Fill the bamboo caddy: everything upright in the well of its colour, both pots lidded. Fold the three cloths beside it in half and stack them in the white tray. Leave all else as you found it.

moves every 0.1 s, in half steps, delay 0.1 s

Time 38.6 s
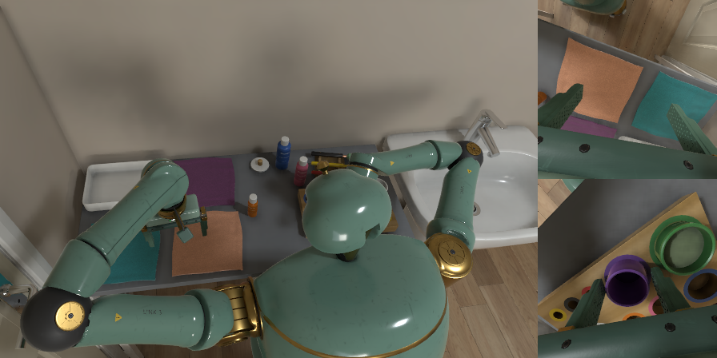C552 R568738403500600500404500526060e639689420 L460707363500600500404500471110e434647296

R500464500
R497454501
R491448501
R482450501500500500497
R460464503
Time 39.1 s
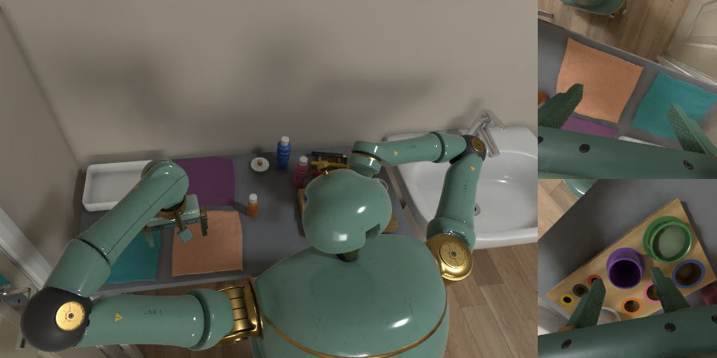C552 R568729403500600500404500526060e638683420 L460707363500600500404500471110e434647296

R440480504500498500500
R429490506500496500500
R425494505500496500495
R423496504
R422496506501496503500
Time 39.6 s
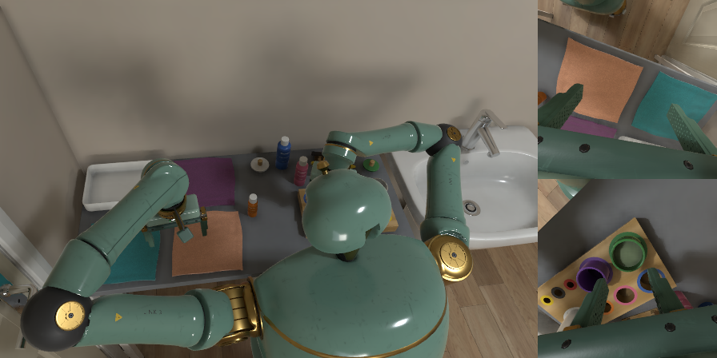C552 R550723405501600500403501524052e621678423 L460707363500600500404500471110e434647296

R422496506501496503500
R422496506501496503495
R422496506502496501500
R422494507502496501500
R422494507
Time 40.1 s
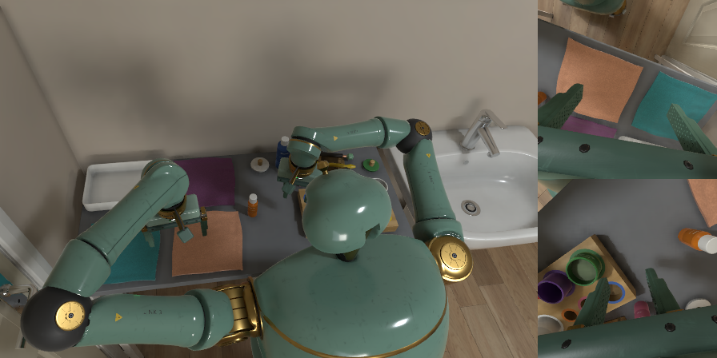C552 R531722406501600500402501521047e601676424 L460707363500600500404500471110e434647296

R424496506501496503495
R424496506
R424496506501496503500e431502479
R433500506e439506480
R447504504502498501500
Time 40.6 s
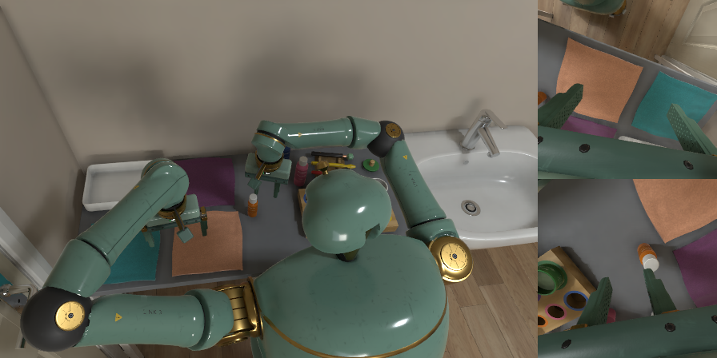C552 R511721407501600500402501518042e582674419 L460707363500600500404500471110e434647296

R464512503502498501500
R480520503501498503497
R491530501501500503497
R497534501
R498530499500500500500
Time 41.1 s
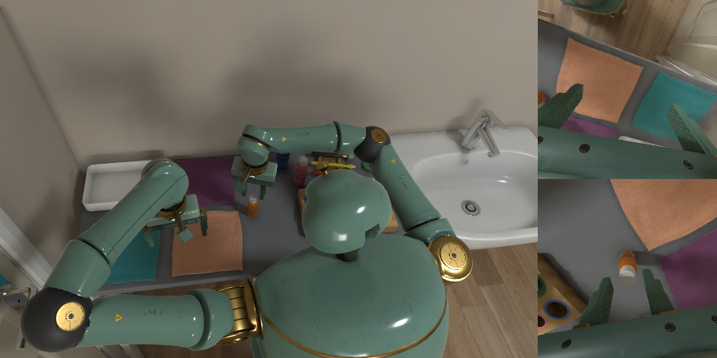C552 R502726408500600500401500517039e574677416 L460707363500600500404500471110e434647296

R500522500
R501512498
hold
hold
R503498499500500500488
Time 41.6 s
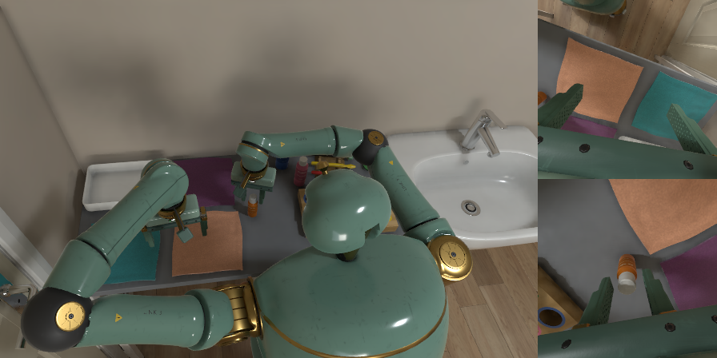C552 R501730408500600500401500517039e574680417 L460707363500600500404500471110e434647296

hold
hold
hold
R500500500500500500491
hold
hold
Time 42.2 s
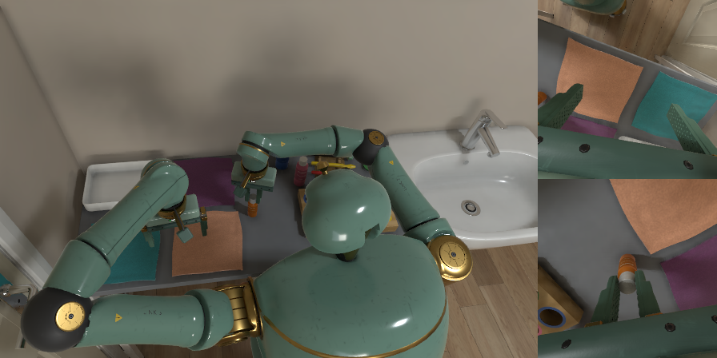C552 R502730408500600500401500517021e574680417 L460707363500600500404500471110e434647296

hold
R500490500
R500478500
R501464498
R503456499
R512452503
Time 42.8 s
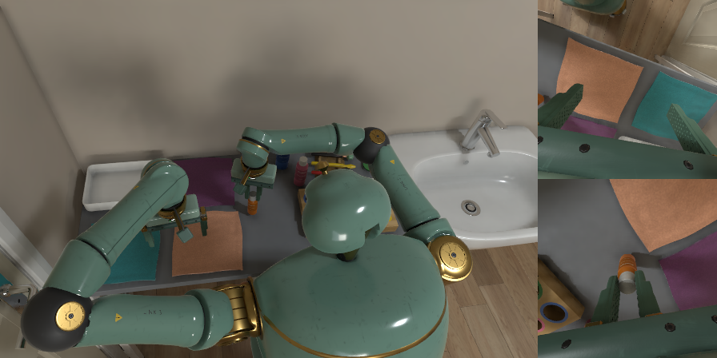C552 R502726408500600500401500517021e574677416 L460707363500600500404500471110e434647296

R525458503
R546472508
R565488511500502500500e561500524
R574498514
R577500513
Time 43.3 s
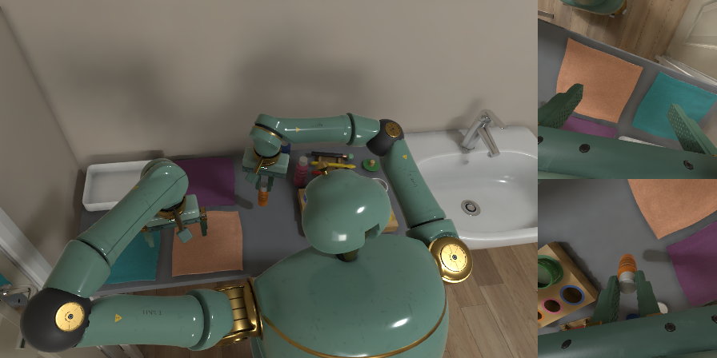C552 R511718410500600500402500517021e583672419 L460707363500600500404500471110e434647296

R577498513
R577498513500502500500
R577500513
R577500513498502499500
R577500513499502497500
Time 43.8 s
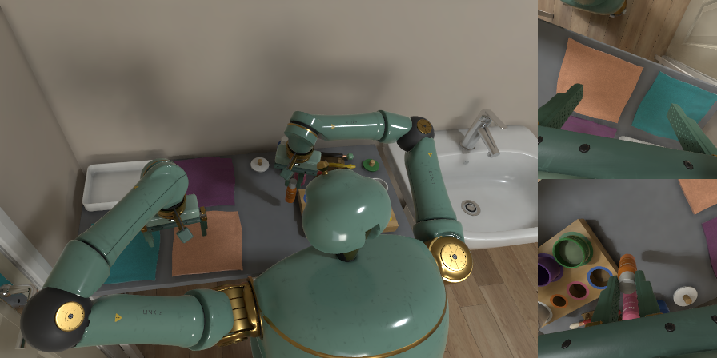C552 R531718414499600501402499519021e603673423 L460707363500600500404500471110e434647296

R577500513
R576498515e575510495
R576498515500502500500
R577500513
R577500513499502497500
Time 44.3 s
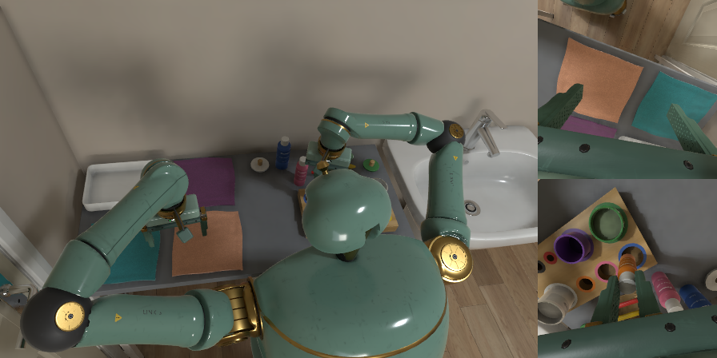C552 R551718418499600501402499520021e623675422 L460707363500600500404500471110e434647296

R575498513
R572498514
R564500513
R552500510500502500500
R536504506
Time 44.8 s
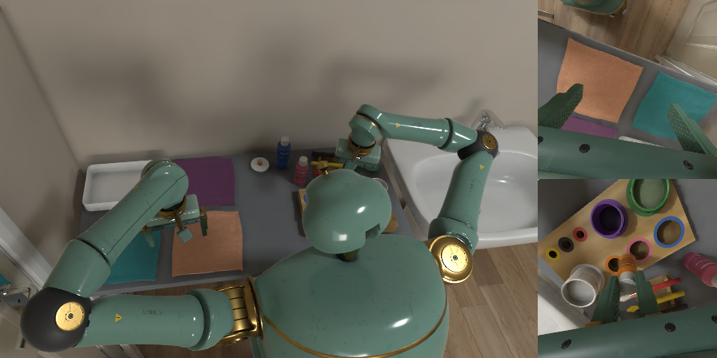C552 R569718422500600500402500521021e642676416 L460707363500600500404500471110e434647296

R523510503
R511514500
R503516499
R501510498
hold
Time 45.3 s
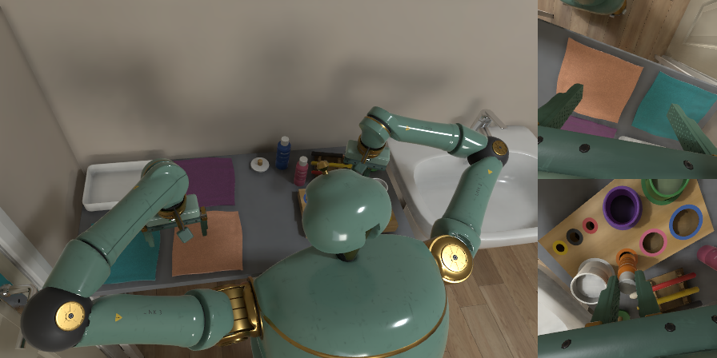C552 R576721423500600500402499522021e647678414 L460707363500600500404500471110e434647296

hold
R500504500
R502510501
R502512501
R501512498
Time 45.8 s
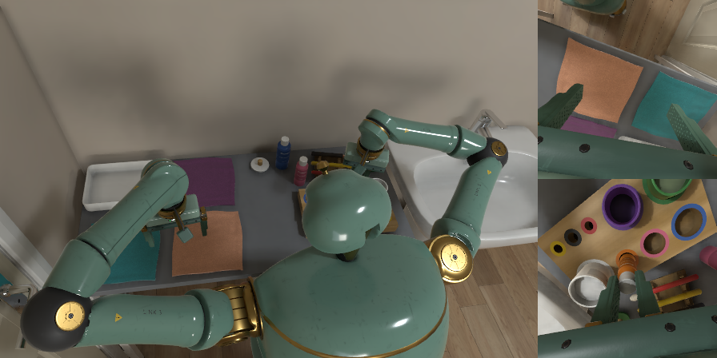C552 R576723423500600500402500522021e647679414 L460707363500600500404500471110e434647296

R501516498
R501518498
R501520498
R501518498
hold
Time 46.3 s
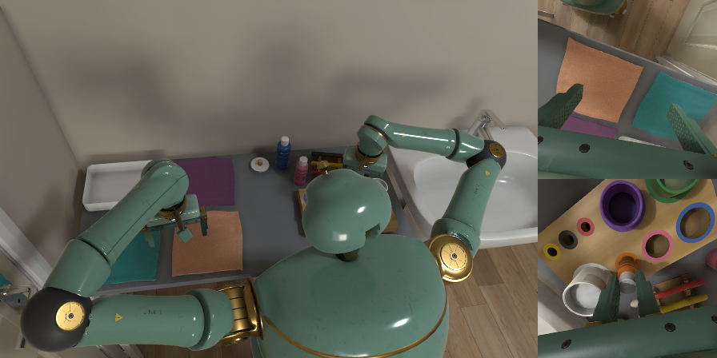C552 R576728423500600500402500522021e648682414 L460707363500600500404500471110e434647296

R500502500
hold
hold
R500502500500500500519
hold
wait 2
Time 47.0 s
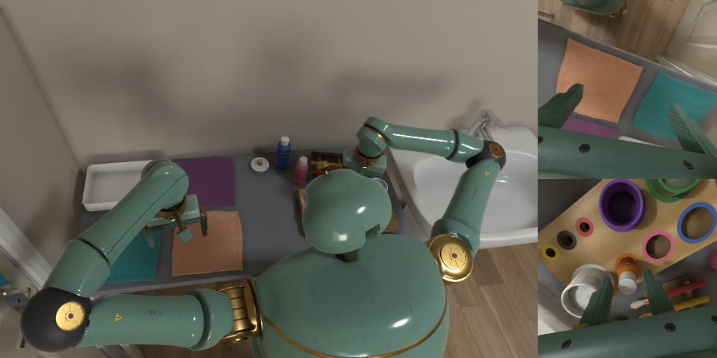C552 R576729423500600500402500522040e648682414 L460707363500600500404500471110e434647296

hold
hold
R501490498
R501478498
R500464500
R497456501
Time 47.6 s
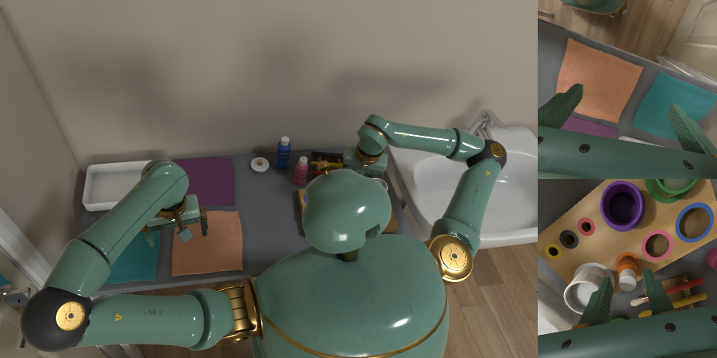C552 R576726423500600500402500522040e648681414 L460707363500600500404500471110e434647296

R490452503
R479454509
R461468517
R443484525
R434494530
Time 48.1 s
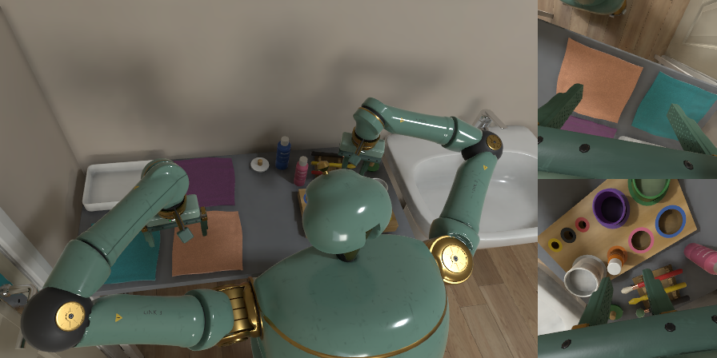C552 R570715426500600500402500522040e642675415 L460707363500600500404500471110e434647296

R432496531
R430496530
R430498530
R430498530
R434498530
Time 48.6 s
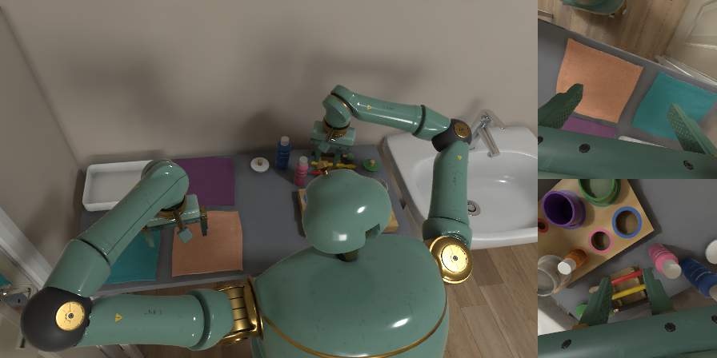C552 R551714434500600499402500522040e624672421 L460707363500600500404500471110e434647296

R443500525
R453506520502500501500
R469514513
R482522508
R492530503
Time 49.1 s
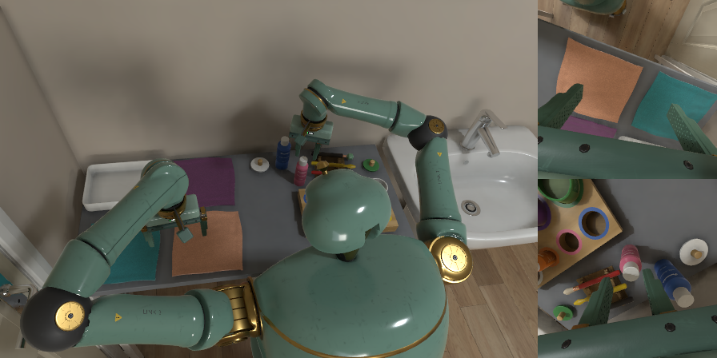C552 R538716440500600500402500521040e609672423 L460707363500600500404500471110e434647296

R498534499
R501530498
R501522498
R500510500
hold
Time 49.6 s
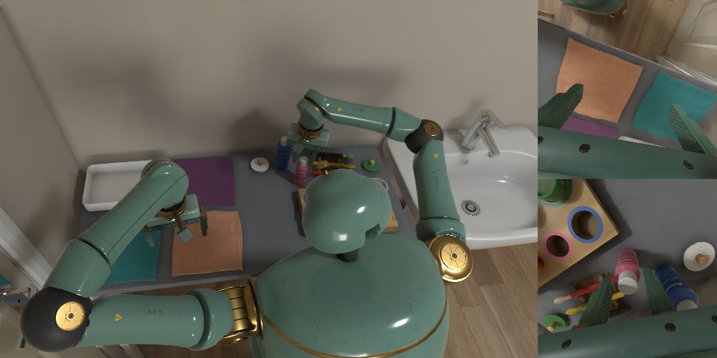C552 R538724440500600500402500522040e609676424 L460707363500600500404500471110e434647296

hold
R503496499500500500490
R503494499
hold
hold
R498498499500500500483
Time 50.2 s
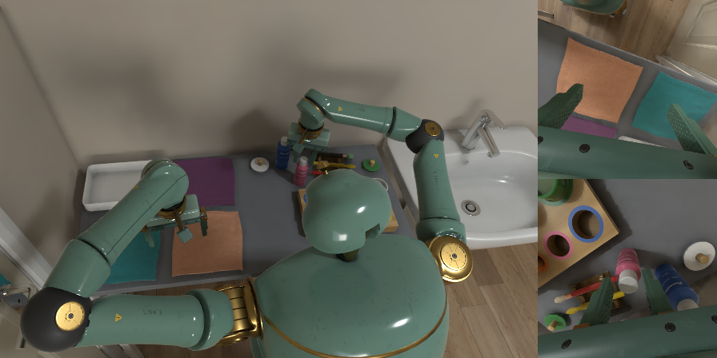C552 R538723440500600500402500522038e609676424 L460707363500600500404500471110e434647296

hold
hold
hold
R503488499500500500497
R503474499
R501460498
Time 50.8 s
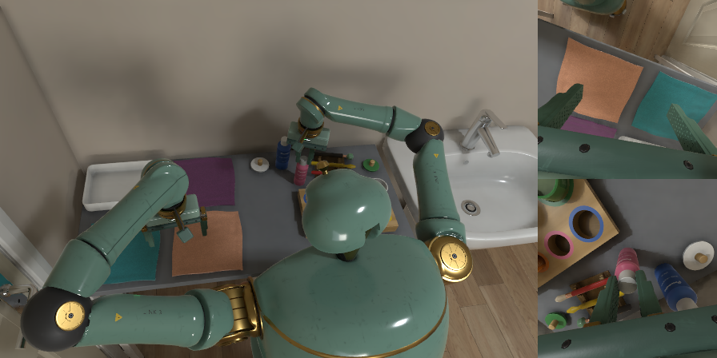C552 R538722440500600500402500522023e609676424 L460707363500600500404500471110e434647296

R501452496
R513452488
R528460479
R546476465e549496496
R559490455
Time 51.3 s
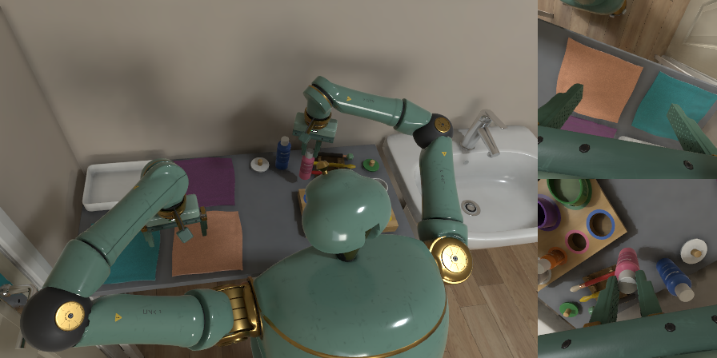C552 R542711437500600500402500521023e611669422 L460707363500600500404500471110e434647296

R563498450
R564498448
R558498452
R548500461
R535504473
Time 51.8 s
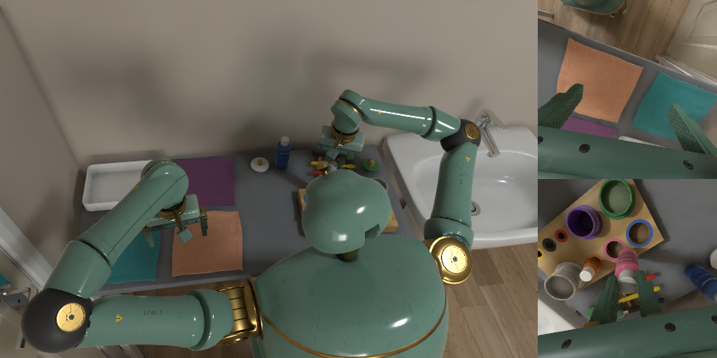C552 R558711425500600501402499521023e628670420 L460707363500600500404500471110e434647295

R523508481
R511514489
R504516495
R501512498
hold
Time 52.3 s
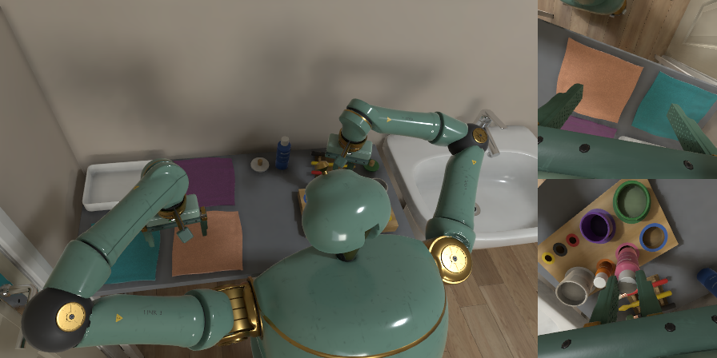C552 R562714421500600500402500522023e634673419 L460707363500600500404500471110e434647295

hold
hold
R501502498
R501508498
R501512498
R501514498
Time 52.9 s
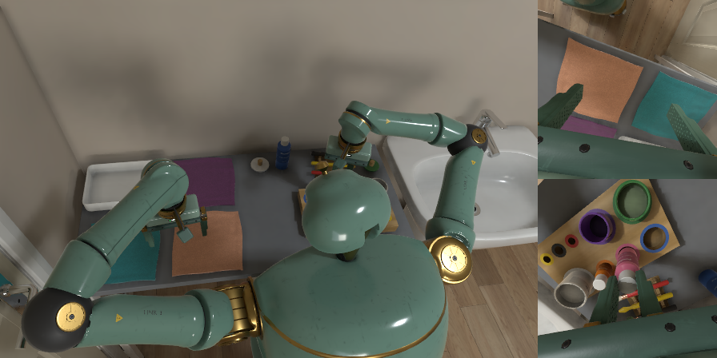C552 R562716421500600500402500522023e634674419 L460707363500600500404500471110e434647296

R501516498
R501518498
R500518500
R500516500
R501510498
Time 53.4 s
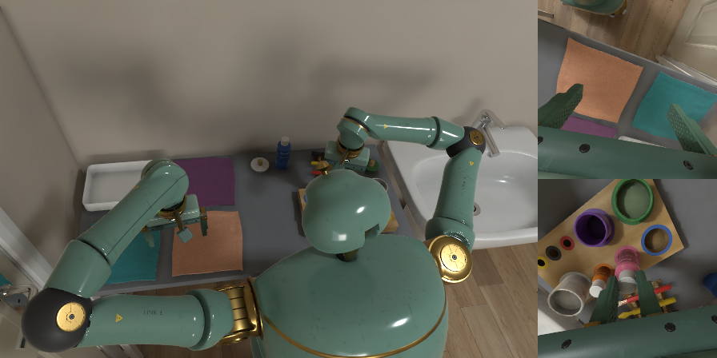C552 R562721421500600500402500522023e634676420 L460707363500600500404500471110e434647295

hold
hold
R501500498500500500517
hold
hold
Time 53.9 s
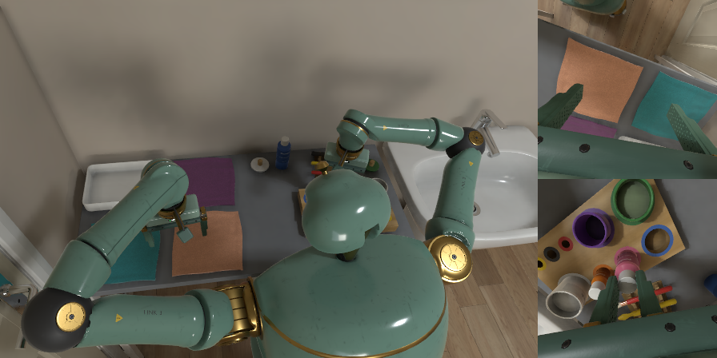C552 R562721421500600500402500522037e634677420 L460707363500600500404500471110e434647295

hold
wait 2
R500488500
R500478500
R500466500
R497458503
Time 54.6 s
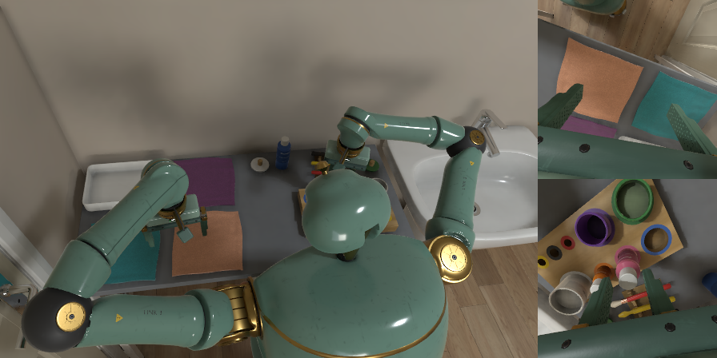C552 R562719421500600500402500522040e634676419 L460707363500600500404500471110e434647295

R487458512502498501500
R475468525504496500500
R461482538507494499500
R448492548510492497500
R444498553512492498500
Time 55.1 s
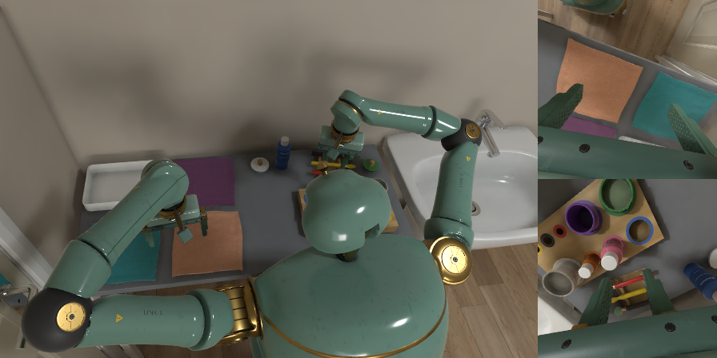C552 R555710428501600503402500518040e628670419 L460707363500600500404500471110e434647296

R444500555511492500500
R444500555511490500500
R442500554511490500500
R442498554511492500500
R444498555511492500500
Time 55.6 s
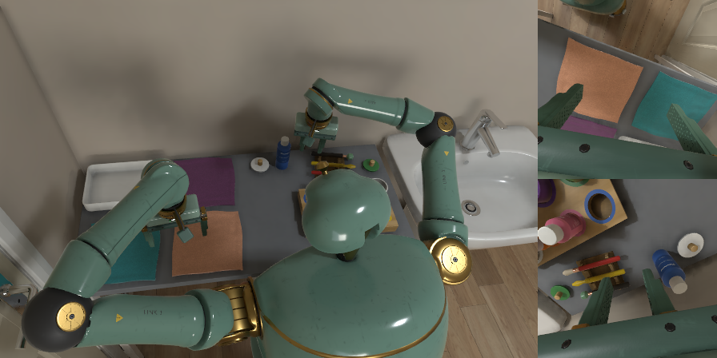C552 R540710442501599512401500510040e612667421 L460707363500600500404500471110e434647296

R444500553513490501500
R446500549511492500500
R455504542511492500500
R465508533509494499500
R478514522506496500500
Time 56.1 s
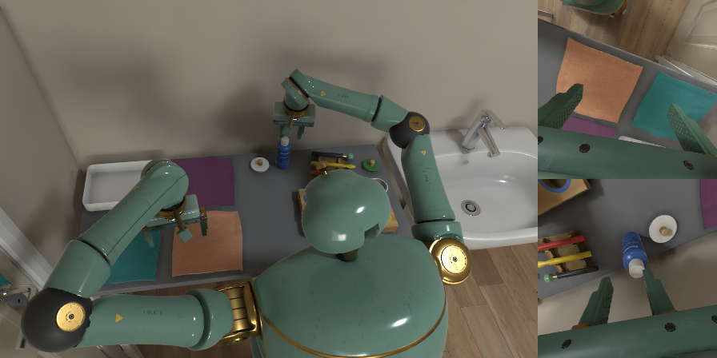C552 R526711455501598520400500503040e595667420 L460707363500600500404500471110e434647296

R488520513
R496528505
R497532501e501524509
R500528500e503524510
R501522498
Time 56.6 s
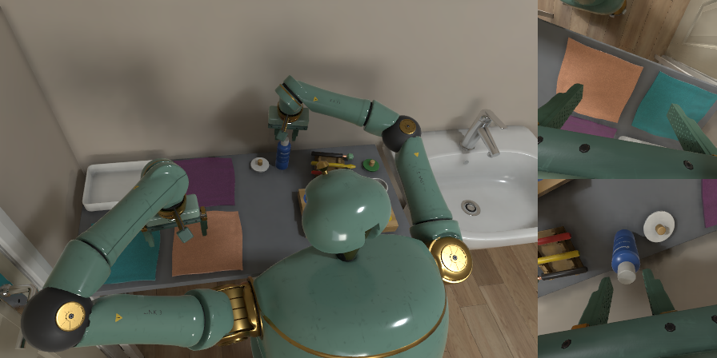C552 R524718457500598522400500502040e592671421 L460707363500600500404500471110e434647296

R501512498
hold
hold
R501498496500500500490
R500500494
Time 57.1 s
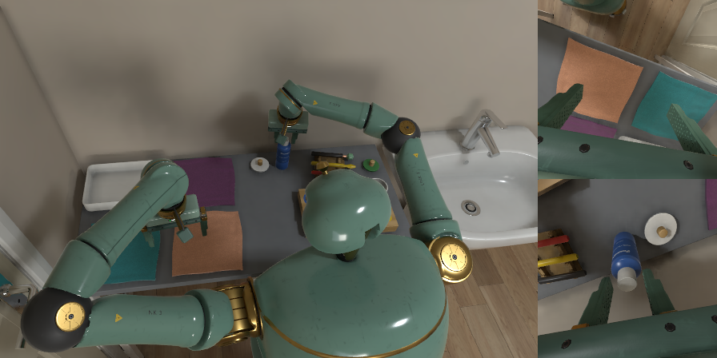C552 R524720457500598522400500502040e592673422 L460707363500600500404500471110e434647296

hold
hold
R501500498500500500490
hold
hold
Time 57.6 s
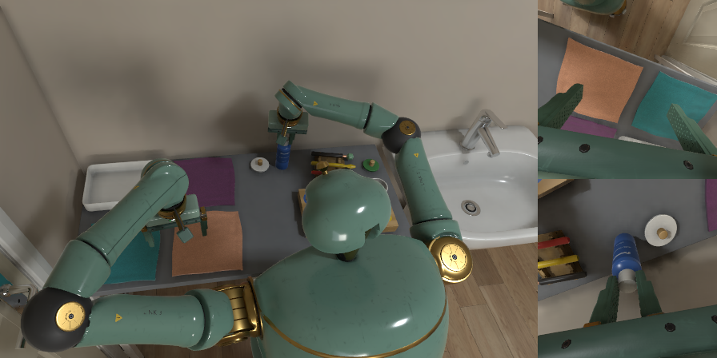C552 R524720457500598522400500502023e593673422 L460707363500600500404500471110e434647296

hold
R501490498
R501478498
R500464500
R501456498
R506452491
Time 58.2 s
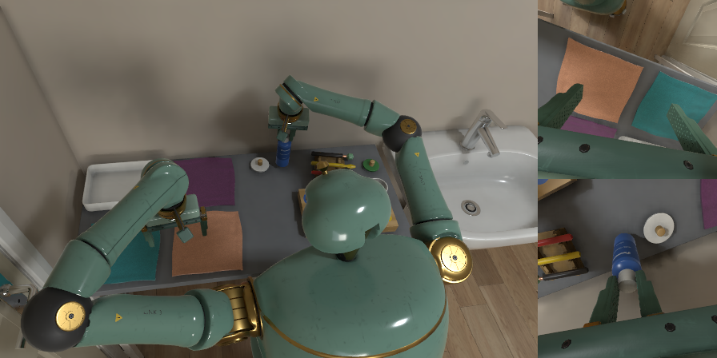C552 R524715457500598522400500502023e592671421 L460707363500600500404500471110e434647296

R511456483
R522470468
R527486455
R532494448
R535498445
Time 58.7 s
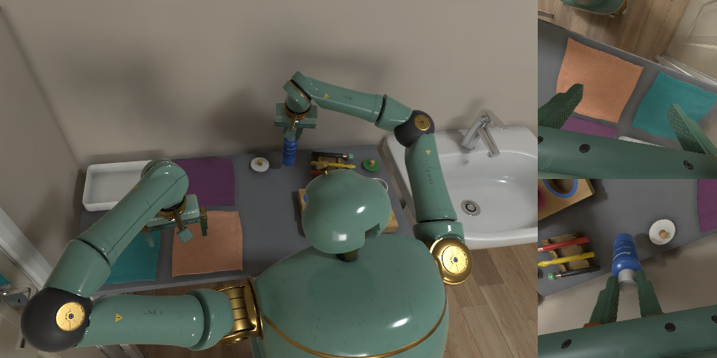C552 R528708449500597522400500502023e597665419 L460707363500600500404500471110e434647296

R536498443
R536498443
R534498442e537506504
R534498442e536506501
R534500442
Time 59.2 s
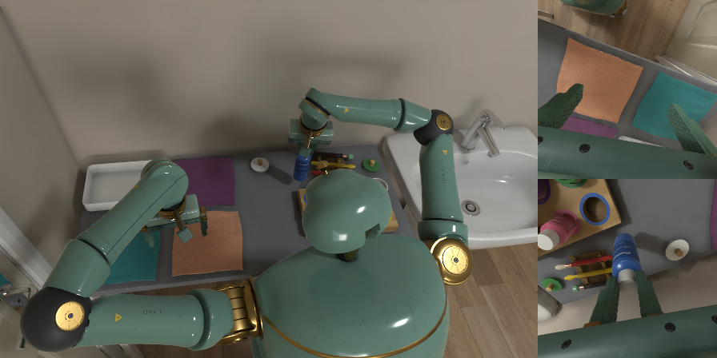C552 R538707434500597523400500502023e609664420 L460707363500600500404500471110e434647296

R534500442
R532496448
R527498455
R520504467
R512510481
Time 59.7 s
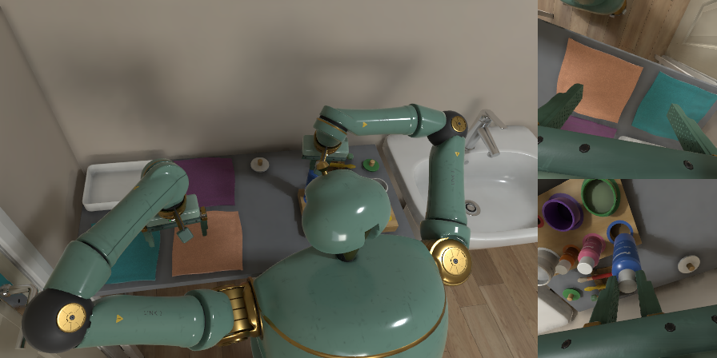C552 R546708421500597523400500502023e617664419 L460707363500600500404500471110e434647295

R506514490
R502514494
R501510498
hold
hold
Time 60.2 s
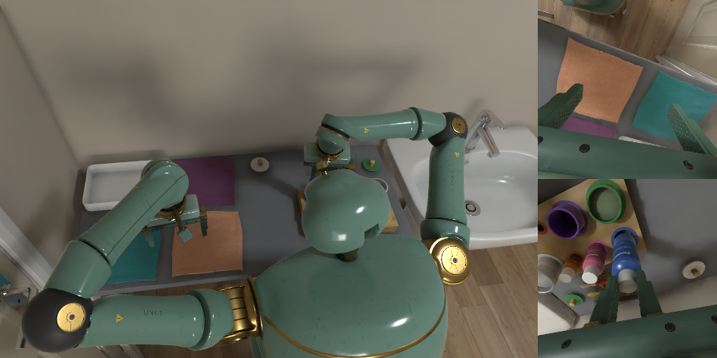C552 R547711420501597522400500502023e618665420 L460707363500600500404500471110e434647295

R501498498499500502500
hold
R500498500
hold
R499502497
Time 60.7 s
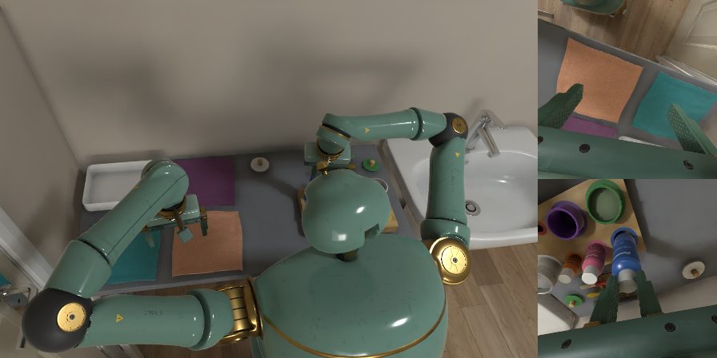C552 R547711420500598522400500502023e618666420 L460707363500600500404500471110e434647295

R500508496
R501510496
R501512498
R501514498
R501518498
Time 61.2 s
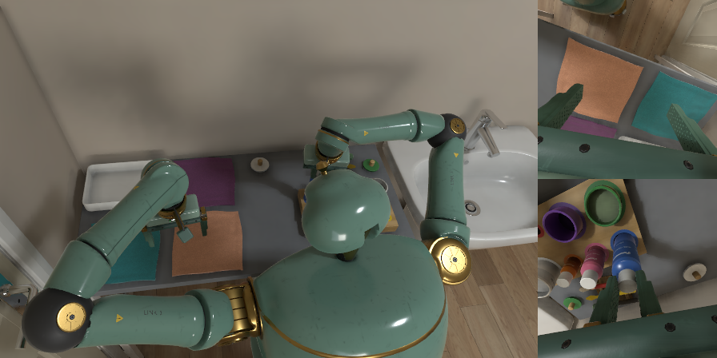C552 R547714419500598522400500502023e618667420 L460707363500600500404500471110e434647295

R501518498
R501516498
R501508498
hold
hold
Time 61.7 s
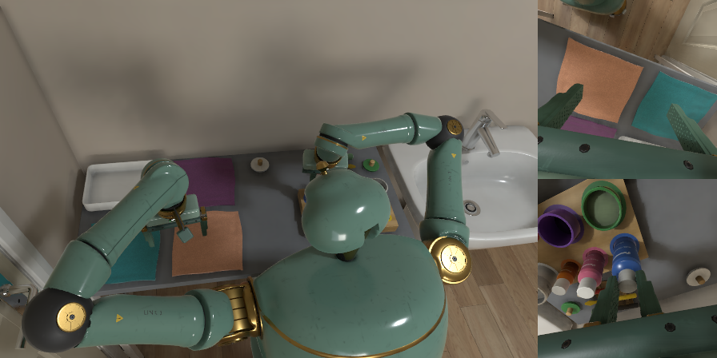C552 R547718419500598522400500502023e618670421 L460707363500600500404500471110e434647295

R500500500500500500517
hold
hold
R501498498
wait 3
R501488498
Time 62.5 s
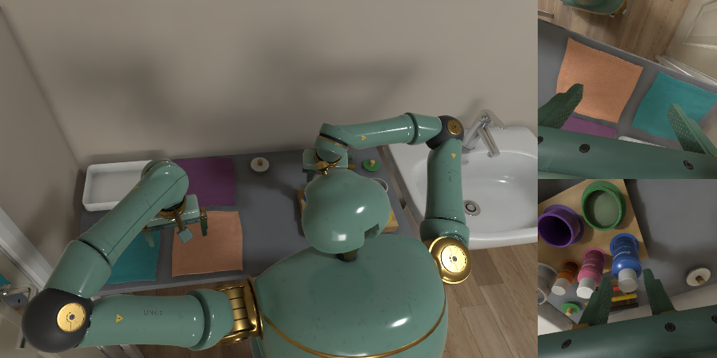C552 R547718419500598522400500502040e618670421 L460707363500600500404500471110e434647295

R501476498
R499464502
R493460506
R479466520
R463478535
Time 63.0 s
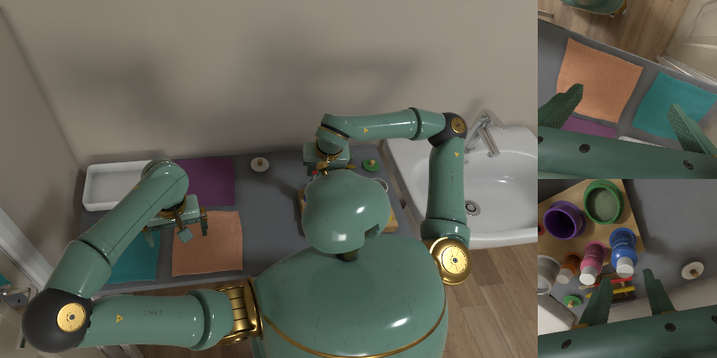C552 R546710420500598522400499502040e618666420 L460707363500600500404500471110e434647295

R452494545
R446506549
R446520549
R447532548503500499497
R447540546
